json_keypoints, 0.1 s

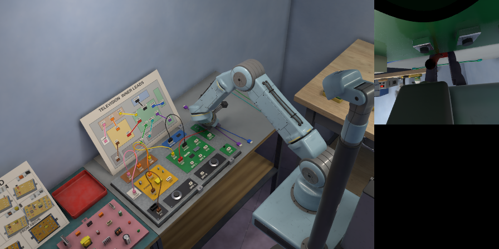R 605 -74 21, 0 -56 -83, 100 0 0, 20. Base. Camera -267 877 1343, 53 -46 -71, -71 -70 -7
{"arm": {"points": [605.4, -7.1, 120.5, 585.0, -74.0, 20.9, 625.1, -74.0, 20.8]}, "base": [0.0, 0.0, 0.000]}

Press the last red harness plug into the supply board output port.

{"arm": {"points": [602.6, 4.6, 143.4, 589.7, -59.2, 42.1, 609.7, -59.9, 42.0]}}
